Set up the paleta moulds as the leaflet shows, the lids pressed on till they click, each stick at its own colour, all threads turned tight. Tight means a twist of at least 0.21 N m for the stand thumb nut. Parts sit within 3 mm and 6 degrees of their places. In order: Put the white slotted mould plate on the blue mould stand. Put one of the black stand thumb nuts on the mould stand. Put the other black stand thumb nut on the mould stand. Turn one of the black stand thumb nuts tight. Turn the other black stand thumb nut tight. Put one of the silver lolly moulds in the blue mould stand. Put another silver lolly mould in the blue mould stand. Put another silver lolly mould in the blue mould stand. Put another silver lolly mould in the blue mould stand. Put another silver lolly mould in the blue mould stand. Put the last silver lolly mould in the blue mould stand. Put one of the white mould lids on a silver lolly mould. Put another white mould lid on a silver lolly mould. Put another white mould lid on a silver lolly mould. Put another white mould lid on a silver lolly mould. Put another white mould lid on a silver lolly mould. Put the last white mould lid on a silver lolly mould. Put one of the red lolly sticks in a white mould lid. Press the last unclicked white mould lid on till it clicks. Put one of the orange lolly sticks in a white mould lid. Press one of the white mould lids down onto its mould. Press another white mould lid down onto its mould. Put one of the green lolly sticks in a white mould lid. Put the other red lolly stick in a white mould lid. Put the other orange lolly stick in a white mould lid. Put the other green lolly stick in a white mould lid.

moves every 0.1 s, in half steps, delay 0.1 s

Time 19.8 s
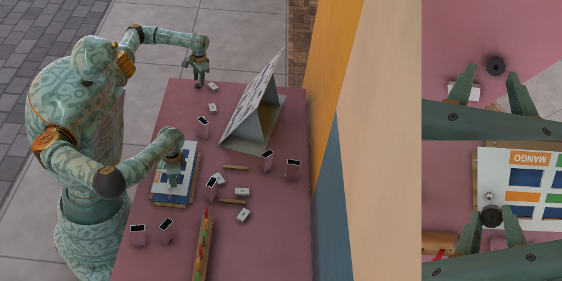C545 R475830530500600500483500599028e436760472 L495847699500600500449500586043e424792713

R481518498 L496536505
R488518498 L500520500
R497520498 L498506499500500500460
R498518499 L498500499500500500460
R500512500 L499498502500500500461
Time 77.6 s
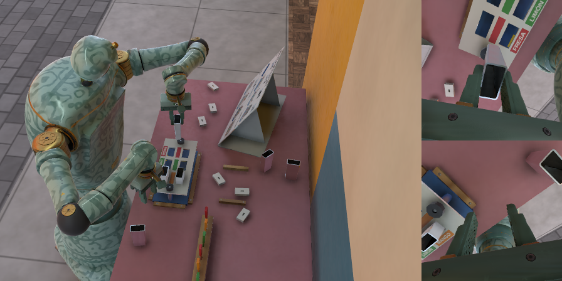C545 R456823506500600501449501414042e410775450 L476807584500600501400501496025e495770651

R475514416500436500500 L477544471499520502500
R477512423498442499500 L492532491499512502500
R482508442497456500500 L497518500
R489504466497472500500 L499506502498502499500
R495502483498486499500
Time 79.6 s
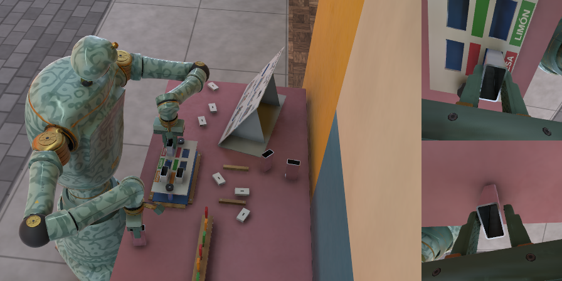C545 R448838483500600500507500400025e388778444 L471833577500600500401500512025e496792643

L497514500
hold
hold
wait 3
L499498502500500500511
hold
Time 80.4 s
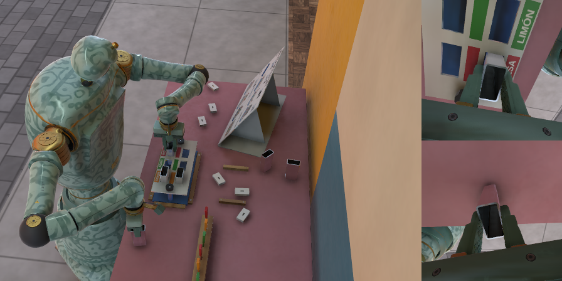C545 R448838483500600500507500400025e388778444 L471835577500600500401500512025e495796643

hold
hold
R499492502498498499500 L500492500e500500497
R499476502498494499500 L500478500
R501452511500486500500 L502456504500494500500
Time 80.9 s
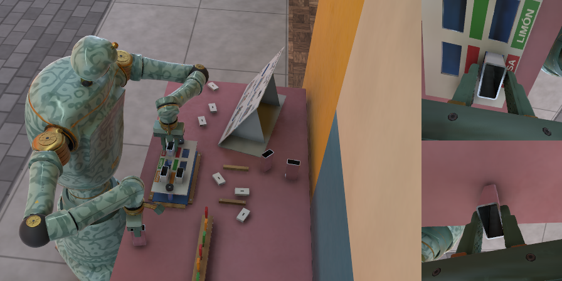C545 R448837483500600500508500400025e388778444 L471835577500600500401500512036e495795643

R506428528502472501500 L504430511500486500500
R513426551500462500500 L514424531500478500500
R519438576500460500500 L526440561502472501500
R524452593500458500500 L534462583502470501500
R527462601500458500500 L539482592500470500500
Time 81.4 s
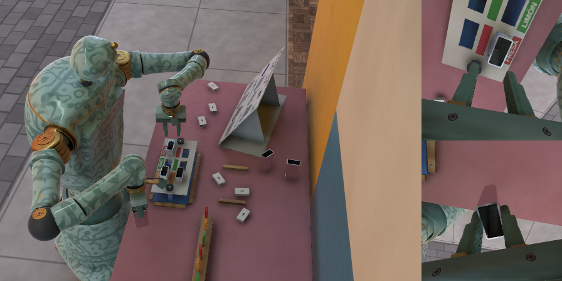C545 R451820494500600500535500406025e397771446 L474819584500600500400500497036e496780652

R526466602502458501500 L541494596500470500500
R526466602502458501500 L541498599502470501500
R526466602501456498500 L541498599502470501500
R525466601501458498500 L540498598501470498500
R526466602503458500500 L541498596501468498500
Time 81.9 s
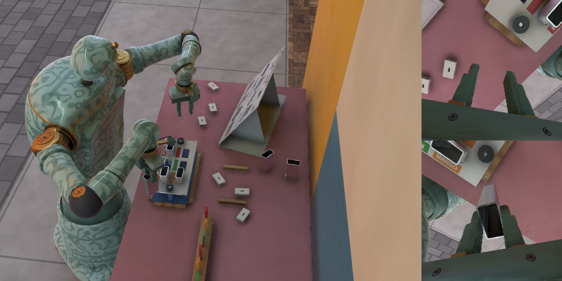C545 R458811522500600499570500428025e424763459 L485816611500600499405499468036e483778681

R528466604503458500500 L543498598503468500500
R526474602501458498500 L541498594502470501500
R528486604501458498500 L539498589500472500500
R525514591503458500500 L532498576501478498500
R518552568503460500500 L520498552501484498500
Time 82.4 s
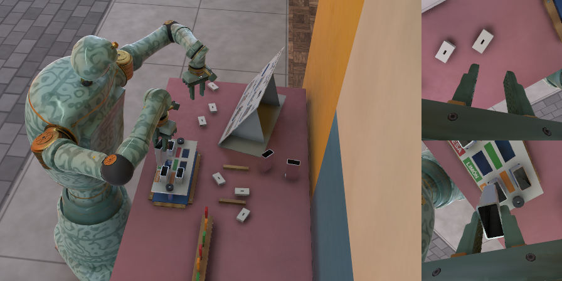C545 R466803551500600499592500462025e443755483 L497815637499600499418499442036e464778700

R510568539503466500500 L510500526
R506554515501478498500 L504500508503498500500
R502532504501488498500
R500512500
hold
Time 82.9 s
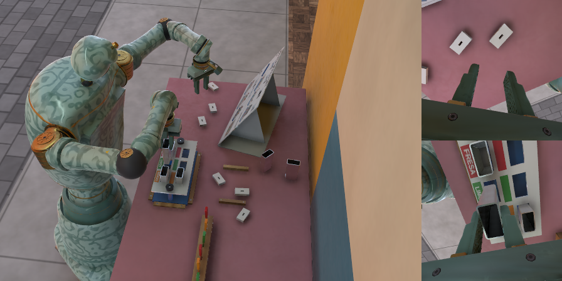C545 R468816561500600500599500488025e449761491 L500815645500600500423500436036e460778703

hold
R501510498
R501524498
R498530499
R498536499
